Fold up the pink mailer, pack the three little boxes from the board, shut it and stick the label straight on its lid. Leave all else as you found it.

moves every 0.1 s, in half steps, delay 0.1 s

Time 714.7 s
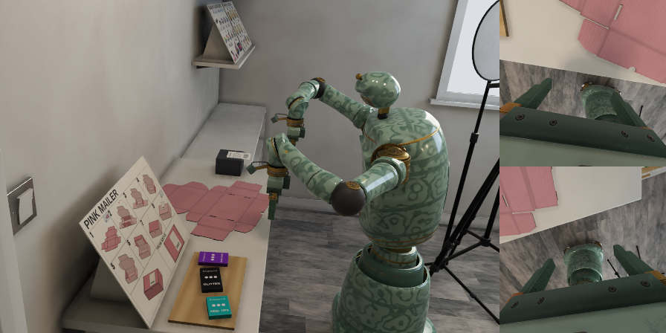C523 R554664669499600500516500599110e583606735 L532676568500600500516500599110e576635513

hold
R503494500 L503494500
R503484500e506484499 L503484500e504482501
R503470500e511470495 L503470500e507466500
R503458500500500503500e515460493 L503458500500500503500e508454503
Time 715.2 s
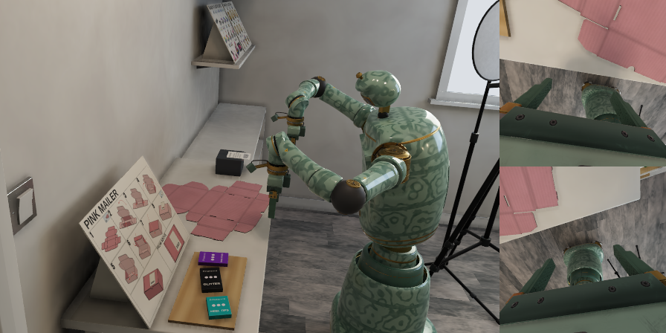C523 R554662669500600500516500599110e584605735 L532673568500600500516500599110e576634513

R503452500e516454495 L503450500e508452503
R503454500e515456493 L502454501e506454505
R503460500e514460495 L502460501e506458505
R502462501e512460494 L500460500e506458505
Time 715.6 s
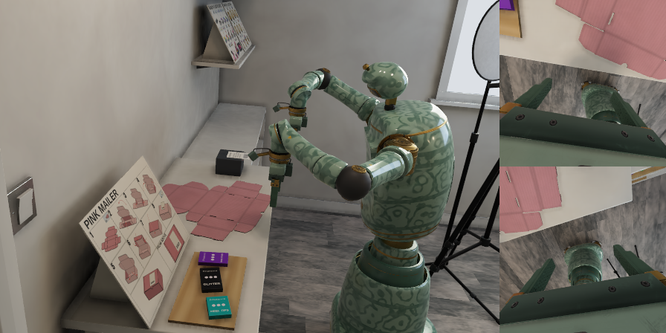C523 R555651669499600500516500599110e588593734 L533663568499600500516500599110e578621514

R500462500e512460494 L500460500e506458505
R501460498e512460494 L503460500e506458505
R500462500e512460494 L503462500e506458505
R502462501e512460494 L502464501e506458505
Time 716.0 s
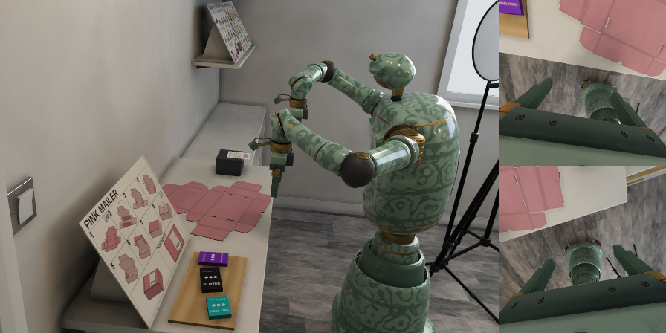C523 R555644669499600500516500599110e590587732 L533655568499600500516500599110e579614515

R502462501e512460494 L500462500e506458505
R500462500e510460493 L500462500e506458505
R501460498e510460493 L500460500e506456505
R500460500e510460493 L500460500e505456506
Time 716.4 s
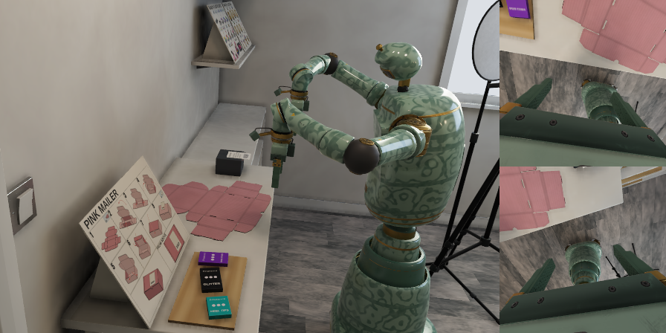C523 R555636669499600500516500599110e593578731 L532647568499600500516500599110e580605516

R500462500e510460493 L502460501e506456505
R500464500e509462494 L500464500e505458506
R500462500e509460494 L500462500e505456506
R500466500500500500500e509460494 L500466500e505456506
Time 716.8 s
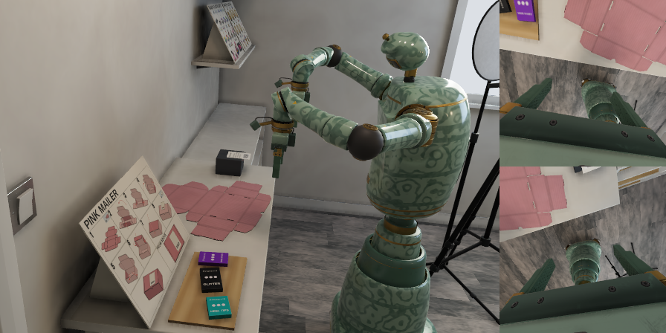C523 R554628669499600500517500599110e595569729 L532639568499600500516500599110e582596517

R500478500e506468495 L500476500498500499500e504464505
R499488502 Le499480504
R499498502
hold
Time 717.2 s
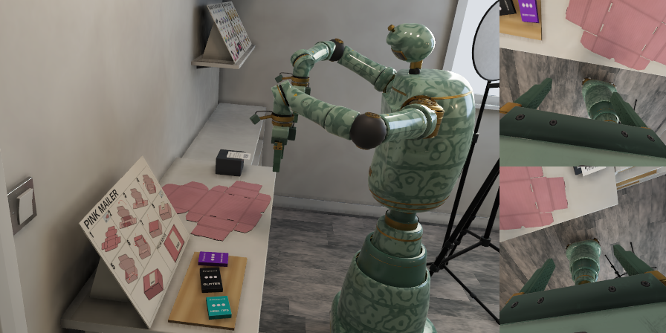C523 R554624669499600500516500599110e596563728 L532635568500600499516501599110e582588518

R501496498500500500500
hold
hold
R502498501 B501503500
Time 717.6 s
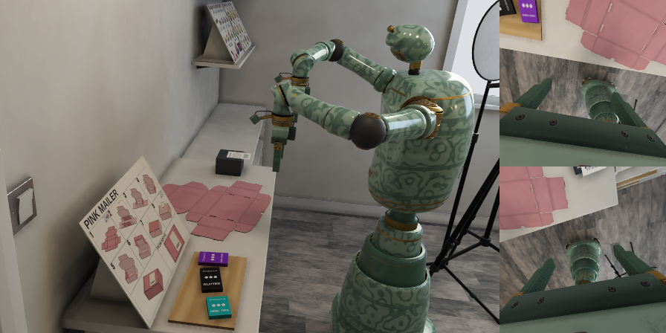C523 R554624669499600500516500599110e596563728 L532635568500600500516501599110e582588518

B505509499
B510516498
B514523498
B517529498
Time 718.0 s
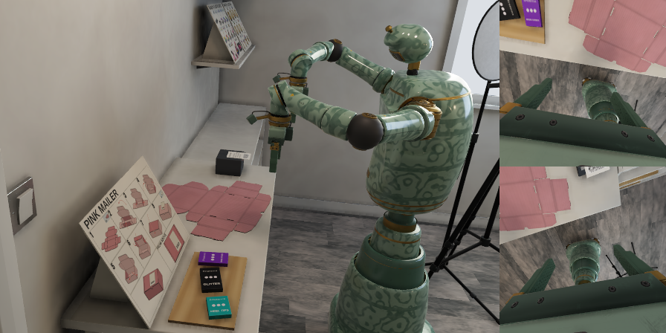C523 R551624666499600500517500599110e593563725 L528635564500600499516501599110e579588515

B520534497
B522537497
B523539497
B523539497
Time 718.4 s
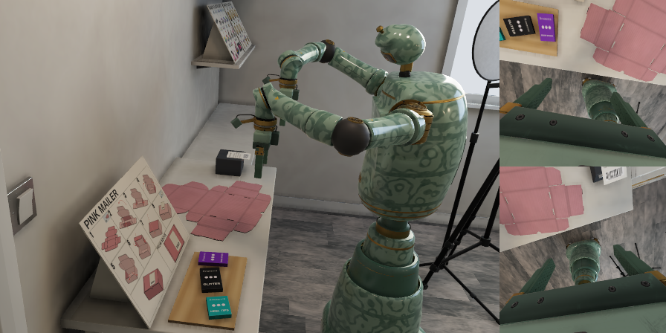C523 R540624653499600500518500598110e584563713 L517635552500600499517501599110e568588503

B522538497
B520534497
B518529497
B514523498
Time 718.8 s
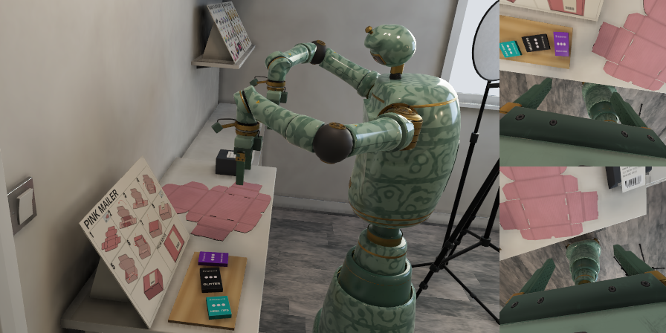C523 R528624640499600500519500598110e573563700 L504635539500600500518500598110e555588490

B509515499
B504507499
hold
hold
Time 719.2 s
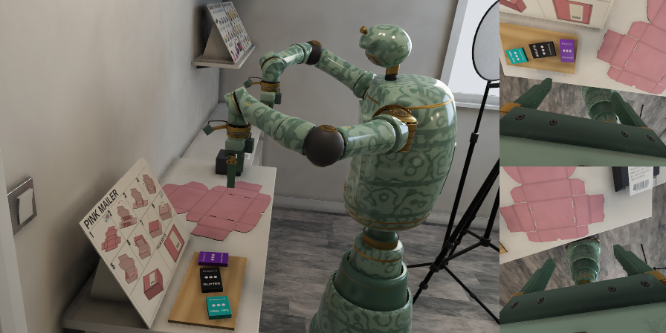C523 R524624636499600500519500598110e568563694 L500635535500600500518500598110e549588484

hold
hold
hold
L500498503
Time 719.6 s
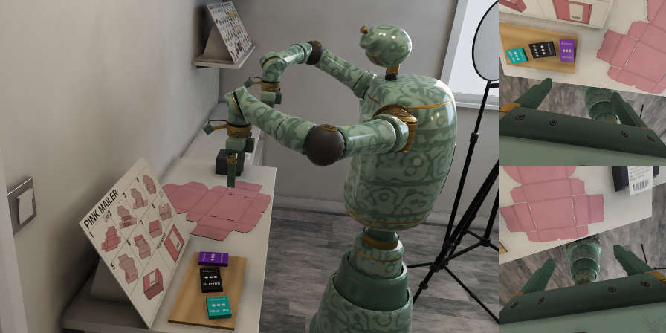C523 R524624636499600500519500598110e568563694 L500635535500600500518500598110e549588484

L498502503502500501500
L492504507506500502500
L489506509508502503500
L485508511508502506500e500502500
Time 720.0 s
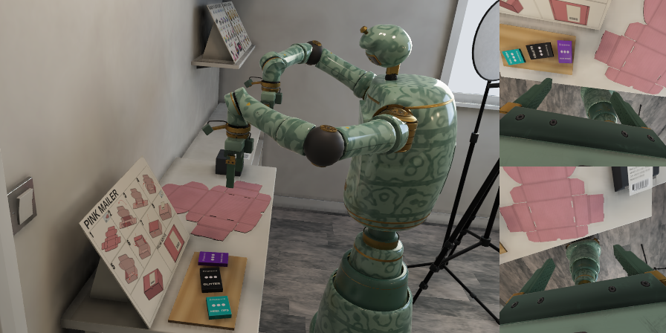C523 R524624636499600500519500598110e568563694 L499636536499600502518498598110e549589484

L479512515511502508500e501502498
L473512517515502511500e501506498
L469514519515502513500e501510498
L463514520515504516500e501510498
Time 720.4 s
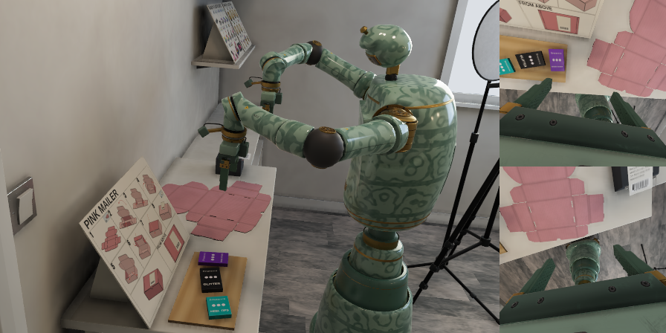C523 R524624636499600500519500598110e568563694 L493638540493599511520491597110e549590484

L456514520517506520500e501512498
L447512521518506523500e501514498
L441510519517508527500e500514500
L434508516516510532500e500516500
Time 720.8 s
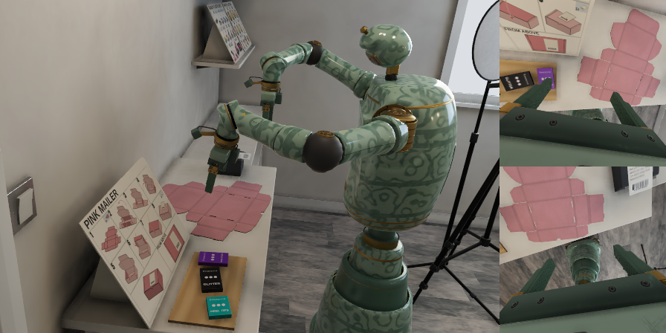C523 R525624636499600500519500598110e568563694 L483642544480595523526482595110e548593485

L431506514517512537500e501516498
L426502510514512542500e505518496
L422496505510512547500e504520498
L422490502508514553500e504520498
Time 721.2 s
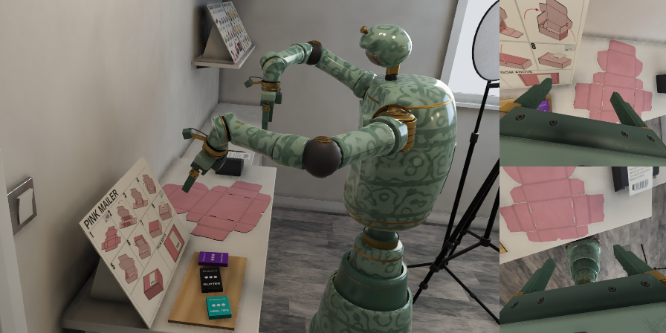C523 R524624636499600500519500598110e568563694 L465643547455581537542482589110e548597485

L424484496505516558500e505520496
L425478490500518562500e505520496
L432472488496518564500e504522498
L441468486491516567500e507524498
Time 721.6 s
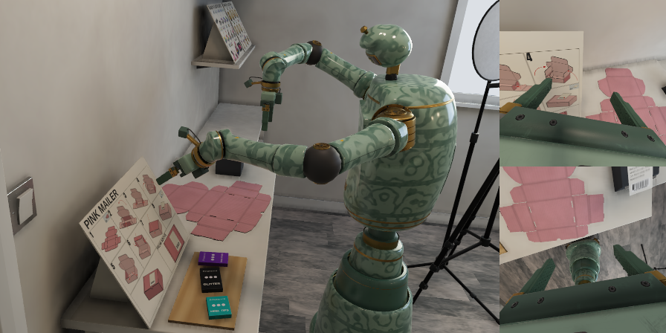C523 R524624636499600500519500598110e568563694 L451640546433560544555500583110e549600485

L450462483488516571500
L463460483484518573500
L476460482480518575500
L490460483477516575500
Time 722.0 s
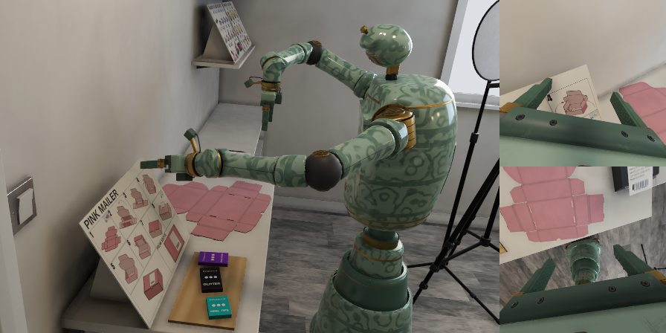C523 R524624636499600500519500598110e568563694 L441632543417525550556538574110e550604485

L505460486476516577500e508530499
L517454497471518580500
L524442518462520589500
L533440539457524590500
